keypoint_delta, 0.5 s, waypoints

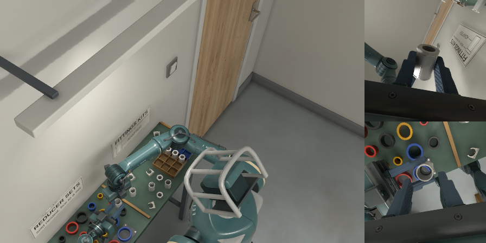R -151 1541 779, 0 100 1, 72 -1 69, 42. L -152 1594 779, 56 1 83, -81 20 55, 29. Base. Camera 1764, 6 78 62, 100 -8 0

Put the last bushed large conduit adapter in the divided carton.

R500493501501500498501500498 L499500499525530484477469517 B500500500
